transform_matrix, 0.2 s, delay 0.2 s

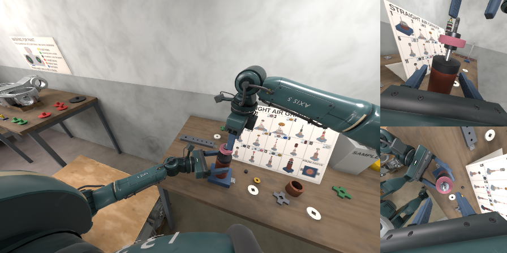R 465 -9 250, 0 0 -100, 96 -28 0, 57. L 472 12 121, 45 -89 -1, -89 -45 0, 77. Base. Camera 111 29 559, 75 26 -61, 33 -95 0
right matrix: 0.277 0.961 0.003 0.465 0.961 -0.277 -0.003 -0.009 -0.002 0.004 -1.000 0.250; gripper: 0.057
left matrix: 0.006 -0.894 0.448 0.472 -0.006 -0.449 -0.894 0.012 1.000 0.003 -0.008 0.121; gripper: 0.077
base: 0.000 0.000 0.000

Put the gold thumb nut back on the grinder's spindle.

right matrix: -0.035 0.999 0.001 0.464 0.999 0.035 -0.001 -0.073 -0.001 0.001 -1.000 0.194; gripper: 0.040
left matrix: 0.006 -0.895 0.447 0.477 -0.006 -0.447 -0.895 0.004 1.000 0.002 -0.008 0.121; gripper: 0.023
